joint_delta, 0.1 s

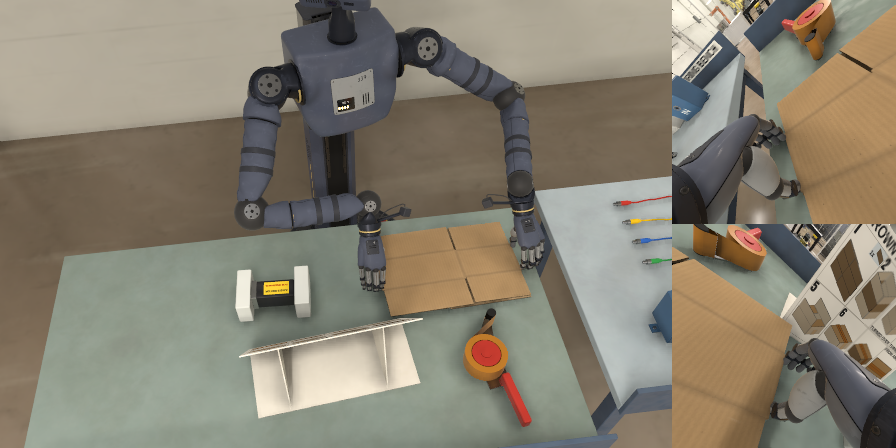R joints 52 29 -86 109 17 -91 97, 482 -84 815, 0 -1 -100, 96 -28 0, 60, tips 12 10 124, 19 86 125, 4 85 125, -12 88 121, -28 90 109. L joints 29 53 -45 92 41 -48 27, 566 327 795, 0 1 -100, -99 13 0, 65, tips 12 -7 124, 19 -87 126, 4 -87 125, -12 -88 122, -27 -89 109. Torso joints 720. Base. Camera 1351 -486 2273, -59 19 -79, 37 93 -4

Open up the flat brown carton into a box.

R510491511510513482493493t504505500i502496500m500500500r500500500l500500500 L500497499499503502499501t504501500i503501499m500501500r500500500l500500500 B500500500
